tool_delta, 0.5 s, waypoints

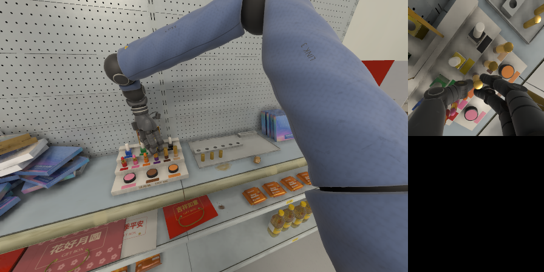R -234 354 522, 11 99 -3, 80 -11 -59, 4, tips 0 -15 176, 15 17 179, -15 6 175. Base. Head -18 28. Camera 451, 0 47 88, 100 0 0

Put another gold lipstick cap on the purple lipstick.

R501501497500500500503t500498500i500503500m500502500 B500500500
